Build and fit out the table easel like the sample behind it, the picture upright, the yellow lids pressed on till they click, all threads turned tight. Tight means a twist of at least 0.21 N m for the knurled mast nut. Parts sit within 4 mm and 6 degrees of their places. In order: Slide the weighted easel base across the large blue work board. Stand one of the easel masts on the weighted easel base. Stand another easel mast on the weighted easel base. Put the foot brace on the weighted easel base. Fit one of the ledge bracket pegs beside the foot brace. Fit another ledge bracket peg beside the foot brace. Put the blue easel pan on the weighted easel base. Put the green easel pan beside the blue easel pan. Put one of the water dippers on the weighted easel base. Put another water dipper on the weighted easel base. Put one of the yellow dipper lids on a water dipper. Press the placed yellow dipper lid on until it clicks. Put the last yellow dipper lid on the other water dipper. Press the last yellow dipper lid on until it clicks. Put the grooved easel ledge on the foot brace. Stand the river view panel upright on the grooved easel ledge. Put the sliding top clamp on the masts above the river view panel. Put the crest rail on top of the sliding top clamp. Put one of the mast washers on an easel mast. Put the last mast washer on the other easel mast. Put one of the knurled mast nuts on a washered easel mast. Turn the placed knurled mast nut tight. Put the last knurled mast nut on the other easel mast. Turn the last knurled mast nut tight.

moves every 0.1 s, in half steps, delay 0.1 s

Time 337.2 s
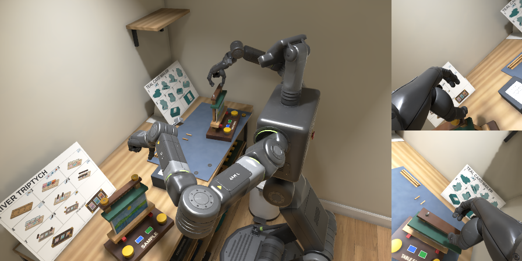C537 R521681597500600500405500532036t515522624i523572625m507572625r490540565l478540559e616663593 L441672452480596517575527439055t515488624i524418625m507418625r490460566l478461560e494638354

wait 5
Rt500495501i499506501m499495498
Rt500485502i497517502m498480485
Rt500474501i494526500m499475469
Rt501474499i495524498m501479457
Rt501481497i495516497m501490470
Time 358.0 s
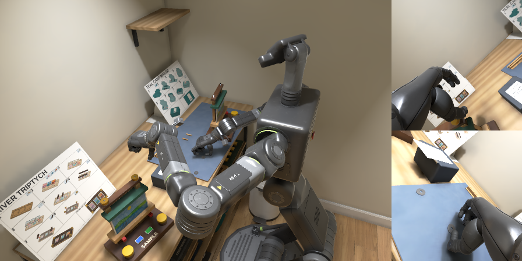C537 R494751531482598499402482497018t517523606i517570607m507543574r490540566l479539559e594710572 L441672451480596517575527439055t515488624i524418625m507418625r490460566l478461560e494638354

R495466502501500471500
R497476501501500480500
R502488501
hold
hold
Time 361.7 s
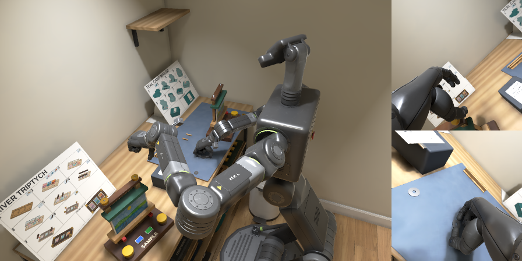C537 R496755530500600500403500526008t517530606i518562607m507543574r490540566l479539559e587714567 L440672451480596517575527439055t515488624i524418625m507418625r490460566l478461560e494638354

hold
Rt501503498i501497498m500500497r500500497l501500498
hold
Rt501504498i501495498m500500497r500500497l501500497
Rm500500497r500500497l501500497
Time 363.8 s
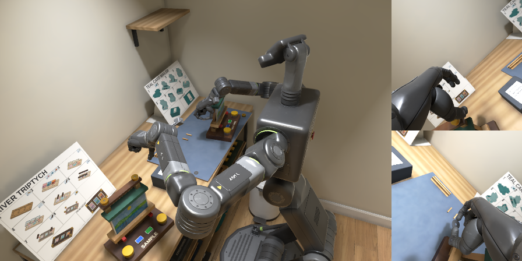C537 R501712563502600496403503523008t518530607i518562608m507544564r490542558l479541552e592688587 L440672452480596517575527439055t515488624i524418625m507418625r490460566l478461560e494638354

R534392565495508479500
R542394555494510472500
R543404542496510469500e471430517
R542424533496510469500e483422516
R533464524497510476500e503438513
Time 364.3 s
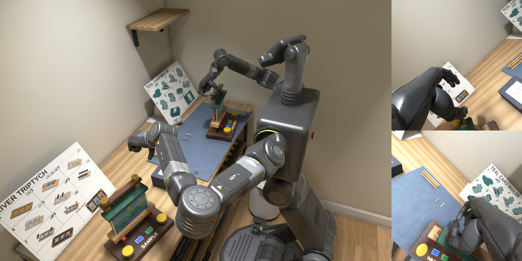C537 R510686578520597491407522528008t518530607i518562608m507544564r490542558l479541552e588673592 L440672452480596517575527439055t515488624i523418625m507418625r490460566l478461560e494638354

R522502514497506485500e514466507
R512516506499504493500e512486504
hold
hold
R500498500t499503498r500501499l500501500
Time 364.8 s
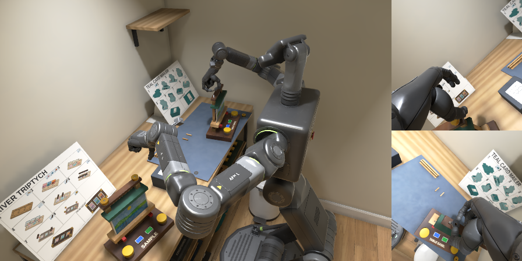C537 R515683581532594487412534532008t518530607i518562608m507544564r490542558l479541552e590664594 L441672452480596517575526439055t515488624i524418625m507418625r490460566l478461560e494638354

hold
R500504500499500497500
R496514498
R496520498499500497500
R498520499
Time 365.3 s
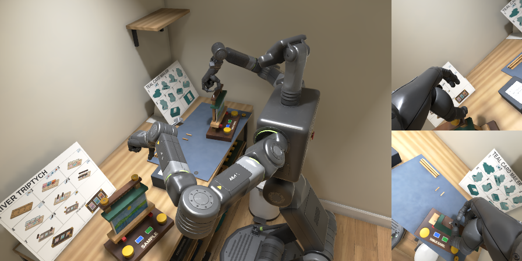C537 R515684581533594487412535532008t517531607i518562608m507544564r490543557l478542552e589665594 L441672452480596517575527439055t515488624i524418625m507418625r490460566l478461560e494638354

R500514500
R501510498
hold
hold
R502498501
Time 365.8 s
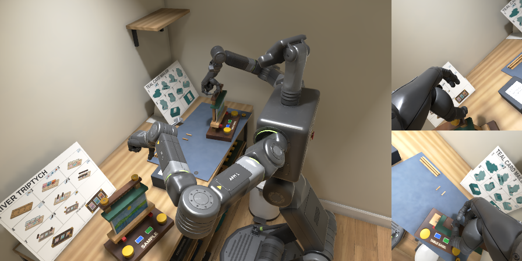C537 R514688581533593487412536532008t517531607i518562608m507544564r490543557l478542552e590666594 L440672452480596517575527439055t515488624i523418625m507418625r490460566l478461560e494638354

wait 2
R501502498505498503500
R502504496509496505500
R505504496
R506502496504498502500
R508502497504500506500
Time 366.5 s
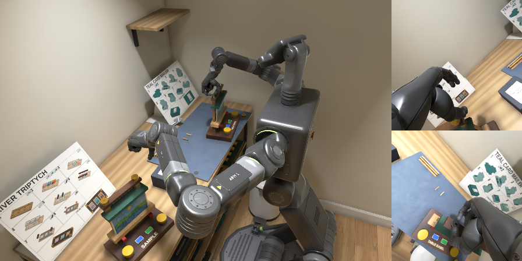C537 R515689581532595491411533532008t517531607i518562608m507544564r490543557l478542552e591666594 L440672452480596517575527439055t515488624i524418625m507418625r490460566l478461560e494638354

R508502497505500512500
R508502497503500511500
hold
hold
hold
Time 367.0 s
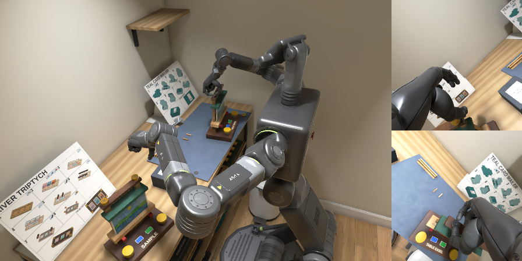C537 R516689580525597494409526533008t517531606i518563608m507544564r490543557l478542552e595667594 L441672452480596517575527439055t515488624i524418625m507418625r490460566l478461560e494638354

R501498498504500509500
R503498499506500519500
R505500498508500524500
R505500498508500524500
R503502499510500525500
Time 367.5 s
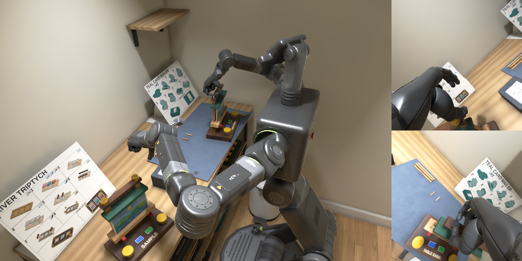C537 R515689580516599498407516533008t517531606i518563608m507544564r490543557l478542552e601666594 L440672452480596517575527439055t515488624i523418625m507418625r490460566l478461560e494638354

R500504500510500525500
R500506500504500518500
R500506500
R500508500
R498508499
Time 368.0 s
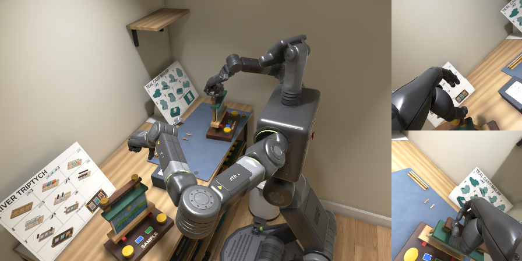C537 R515691581499600503406498534008t517531606i518562608m507544564r490543557l478542552e610665594 L441672452480596517575527439055t515488624i523418625m507418625r490460566l478461560e494638354

R498506499
R500502500
hold
hold
R500498500
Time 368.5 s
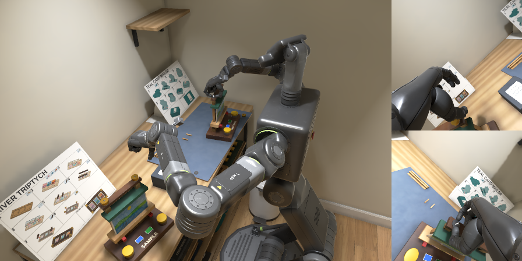C537 R515692581499600503406498534008t517531606i518562608m507544564r490543557l478542552e611666594 L441672452480596517575527439055t515488624i524418625m507418625r490460566l478461560e494638354

Rt500501500i501497499
Rt500501500i500499500
Rt500499500i500501500
Rt500498500i499502500
Rt500497500i500503500
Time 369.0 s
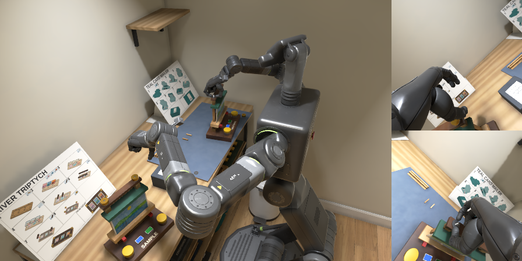C537 R515692581499600503406498534008t517530607i518563608m507544564r490543557l478542552e611666594 L441672452480596517575527439055t515488624i524418625m507418625r490460566l478461560e494638354

Rt499493500i499508500m500499504r500498503l500498502
Rm500499507r500499504l500499503
Rt500497500m500499507l501497504
Ri500501500m500500506r500500502l501498503
Rr500500502l501499503
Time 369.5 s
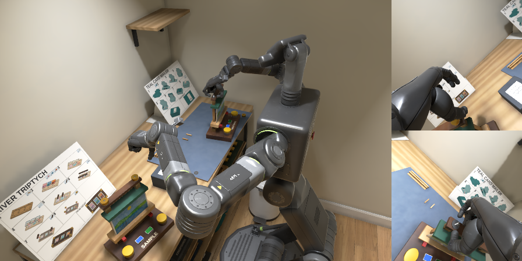C537 R515692581499600503406498534019t516523607i517571608m507543571r490541561l478539556e611666594 L441672452480596517575527439055t515488624i524418625m507418625r490460566l478461560e494638354

Rr500500502
Rr500500502
Rr500500502l500500501
Rr500500502l500500501
hold
R499496497r500499501
R496484487r500499501
R489476469500502500500
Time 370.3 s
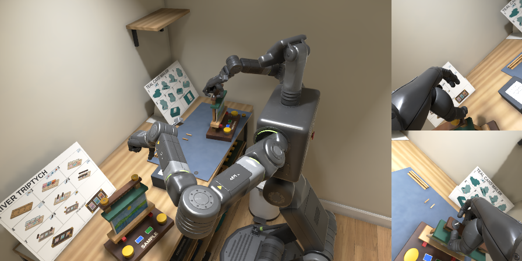C537 R515692581499600503406498534018t517524607i517571608m507543574r490541565l478539559e610666594 L441672452480596517575527439055t515488624i523418625m507418625r490460566l478461560e494638354

R479494440501504498500
R469524412499506497500
R462546398499506497500
R462556398498506499500
R464562399498506499500e408552473
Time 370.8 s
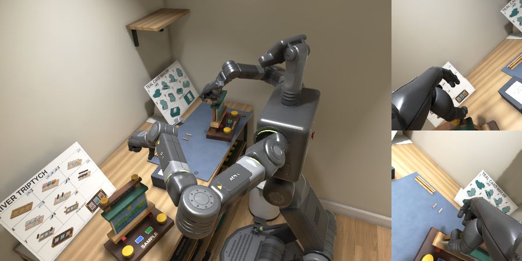C537 R509694565501600503407500537018t517524607i517571608m507543574r490540566l478539559e595672593 L441672452480596517575527439055t515488624i524418625m507418625r490460566l478461560e494638354

R466564400498506499500e409550467
R466566400500506500500e411552459
R466568400500506500500
R467570402
R469572403497504501500
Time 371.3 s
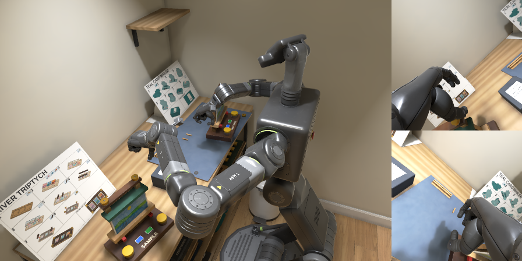C537 R499711539501600502409500542018t517524607i517571608m507543574r490540566l478539559e573686584 L440672452480596517575527439055t515488624i524418625m507418625r490460566l478461560e494638354

R469572406499504502500
R470572409499504502500
R472574409499504502500e450544432
R474574415
R476570427499502502500
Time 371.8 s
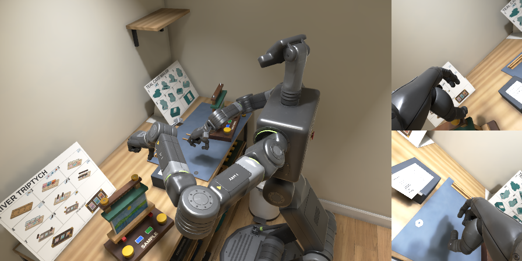C537 R491730515501600501411501545018t517524607i517571608m507543574r490540566l478539559e557699567 L440672451480596517575527439055t515488624i524418625m507418625r490460566l478461560e494638354

R481564441499502502500
R489556461
R496544478
R499526493
hold
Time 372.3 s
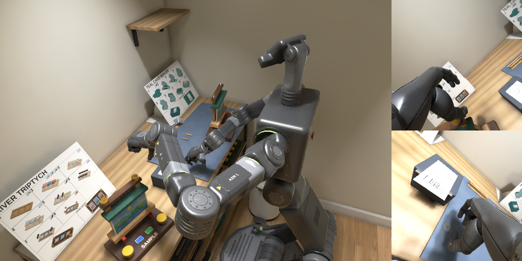C537 R486745502500600501411500546018t517524607i517571608m507543574r490540566l478539559e553707556 L440672451480596517575527439055t515488624i524418625m507418625r490460566l478461560e493638354

hold
hold
R502512501
R504526502498502499500
R503534504e509506500
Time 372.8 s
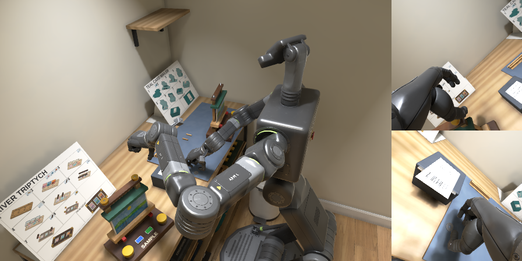C537 R486748501500600501411500546018t517524607i517571608m507543574r490540566l478539559e553708555 L440672451480596517575527439055t515488624i524418625m507418625r490460566l478461560e494638354

R501528503e506504501
R501524503499500502500e504504500
R502520501
R502512501
R502506501
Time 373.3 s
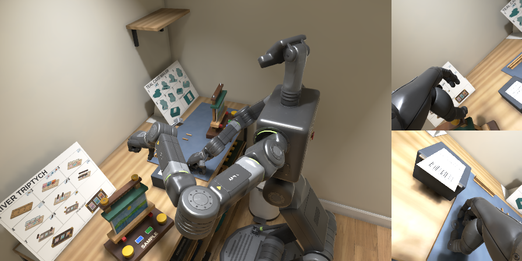C537 R486755502500600500412500547018t517524607i517571608m507543574r490540566l478539559e555709555 L440672451480596517575527439055t515488624i524418625m507418625r490460566l478461560e494638354

hold
hold
Ri499500500
hold
hold
R504502502t501505500i501495501
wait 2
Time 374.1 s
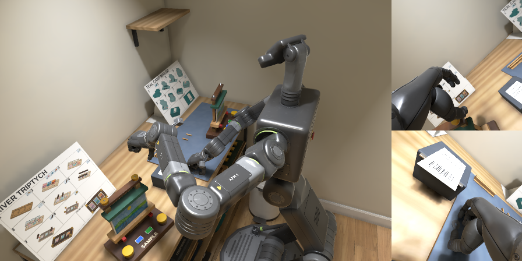C537 R486755502500600500412500547015t517526607i517569608m507543574r490540566l478539559e555710555 L440672451480596517575527439055t515488624i524418625m507418625r490460566l478461560e494638354

Ri500495500
Ri500495500
Rt500501500i501495500
Rt500502500i501495500
Rt500503500i501495500
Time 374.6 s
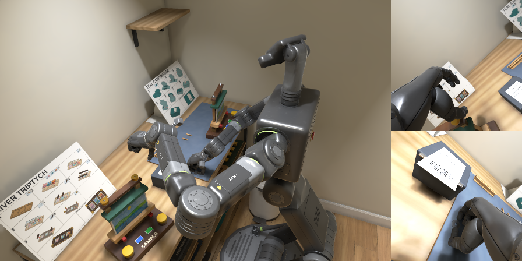C537 R486755502500600500412500547009t518529607i518563607m507543574r490540566l478539559e555710555 L440672451480596517575527439055t515488624i524418625m507418625r490460566l478461560e494638354

Rt500503500i500495501
Rt500501499i500498499
Rt500503498i500497498m500500497r500500497l501501498
hold
Rt500504498i501495498m500500497r500500497l501501497
Rm500500497r500500497
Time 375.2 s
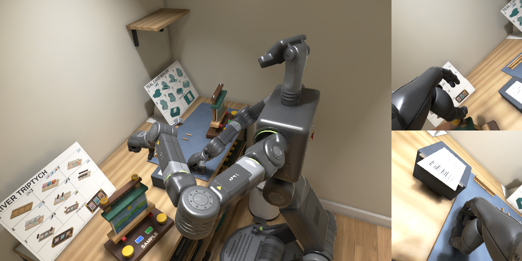C537 R486755502500600500412500547007t518531607i518562608m507543571r490540563l479540557e555710555 L440672451480596517575527439055t515488624i524418625m507418625r490460566l478461560e494638354

Rm500500497l500500498
Rm500500497r500500497l500500498
hold
R504498502m500500497r500501498l500501498
R504476506
R507448517
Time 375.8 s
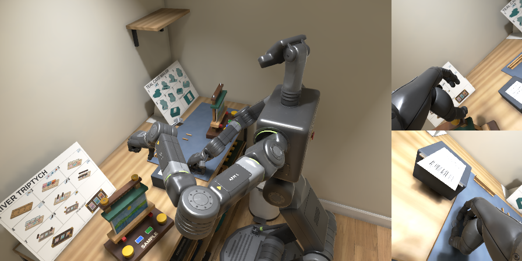C537 R486755502500600500412500547007t518530607i518562608m507544566r490541559l479540553e555710555 L440672451480596517575527439055t515488624i524418625m507418625r490460566l478461560e494638354

R512420542499500497500m500501499r500501498l500501499
R521410565i501495498e511458557
R523408582499498497500t500503499m500501501r500501500e521450569
R527408588498498495500l501500501e529448571
R530412591498498495500e537448568
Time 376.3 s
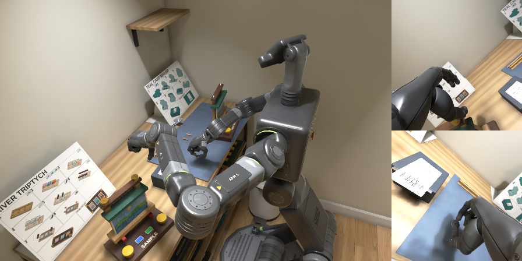C537 R490735515502600499411502546008t518530607i518562608m507545565r490542558l478541552e558702566 L440672452480596517575527439055t515488624i524418625m507418625r490460566l478461560e494638354

R531412594498498495500t500504498e544444567
R530414596498498495500m500500499r500500499l500500499e550442564
R530414596498498495500e553440559
R531416599498498495500
R531418601498498495500
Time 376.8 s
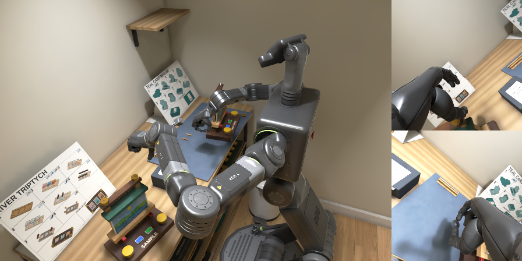C537 R498714539506600497411507545008t518530607i518562608m507545565r490542558l479541552e569688582 L440672451480596517575527439055t515488624i523418625m507418625r490460566l478461560e494638354

R532422600498498495500
R533424602496498494500
R535426603496498494500
R536428606497498492500
R538434607496496491500
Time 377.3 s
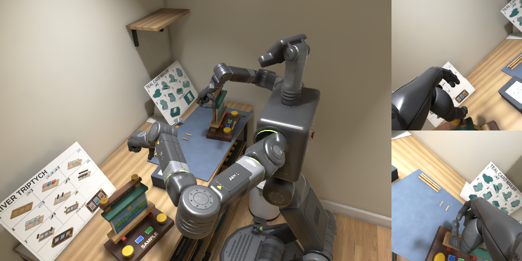C537 R506695564511599495411512543008t518530607i518562608m507545565r490542558l479541552e585674592 L440672452480596517575527439055t515488624i524418625m507418625r490460566l478461560e494638354

R538440609497496489500
R542448611495494488500
R544454612494494486500
R546464616494492486500
R546474613494492486500
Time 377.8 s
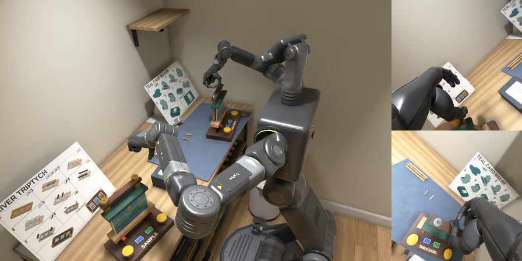C537 R517681592522597491411523538008t518530607i518562608m507545565r490542558l479541552e597665595 L441672452480596517575527439055t515488624i524418625m507418625r490460566l478461560e494638354

R542486602494494486500
R537496586495494488500
R525516557497496492500
R515528532500496496500
R507524513
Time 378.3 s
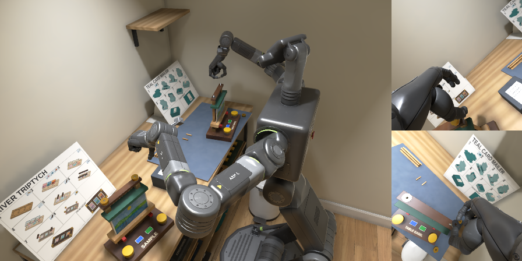C537 R526681613531594487411534532008t518530607i518562608m507545565r490542558l479541552e599662595 L441672452480596517575527439055t515488624i524418625m507418625r490460566l478461560e494638354

R503508504
hold
hold
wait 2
R500498496
hold
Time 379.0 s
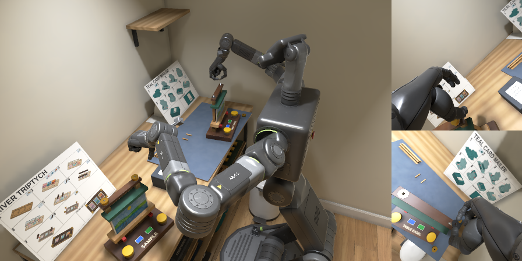C537 R527683614532594488411534531008t518530607i518562608m507545565r490542558l479541552e600663595 L441672452480596517575527439055t515488624i523418625m507418625r490460566l478461560e494638354

hold
hold
R500504500493502496500
R497510501488504494500
R497514501487504491500
R497514501488504492500
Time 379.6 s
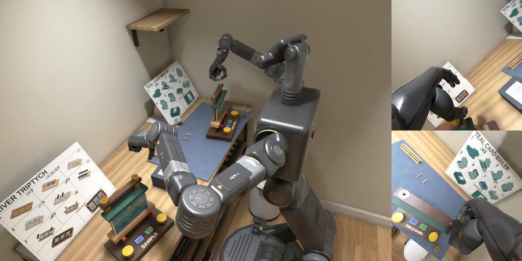C537 R526684614533593483413537531008t518530607i518562608m507545565r490542558l479541552e598663595 L441672452480596517575527439055t515488624i523418625m507418625r490460566l478461560e494638354

R500514500
R501514498496502498500e502498501
hold
R501502498
hold
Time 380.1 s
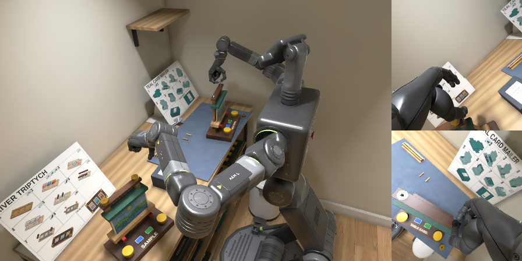C537 R526688614537590477415543531008t518530607i518562608m507545565r490542558l479541552e597664595 L441672452480596517575526439055t515488624i524418625m507418625r490460566l478461560e494638354

hold
hold
R503498499504498505500
R505498498509498509500
R506500496507498508500
R504502497
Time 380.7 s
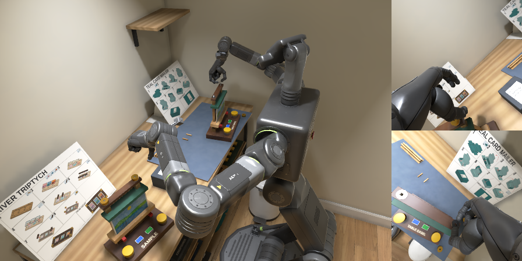C537 R526688614533592481413538531008t518530607i518562608m507545565r490542558l479541552e599664595 L440672452480596517575527439055t515488624i524418625m507418625r490460566l478461560e494638354

R504502497
R504502497501500503500
R506502496503500508500
R506500496504500513500
R505498498503500511500
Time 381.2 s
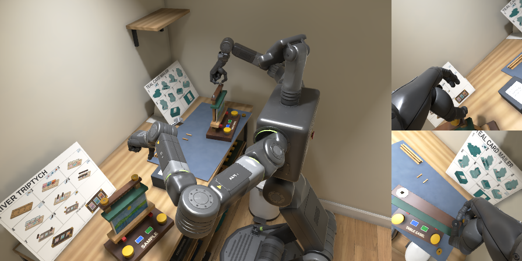C537 R527689613530594483411534532008t518530607i518562608m507545565r490542558l479541552e603664595 L440672452480596517575526439055t515488624i523418625m507418625r490460566l478461560e494638354

R504498497
hold
hold
R503498499504500509500
R504498497507500517500
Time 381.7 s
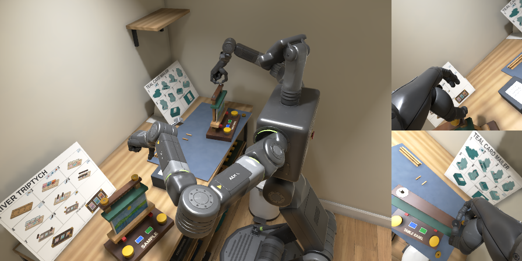C537 R527689613526595484410530532008t518531607i518562608m507545565r490542558l479541552e606664594 L440672452480596517575526439055t515488624i524418625m507418625r490460566l478461560e494638354

R505498498508500524500
R505498498508500524500
R504500497509500527500
R502502496510500525500
R501506498506500519500
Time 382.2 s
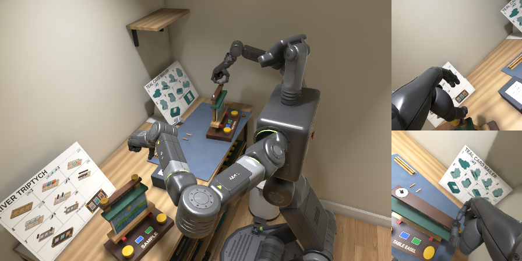C537 R527690614506599491406509533008t518531607i518562608m507545565r490542558l479541552e618661593 L441672452480596517575527439055t515488624i524418625m507418625r490460566l478461560e494638354

R500506500
R498508499
R498510499
hold
hold
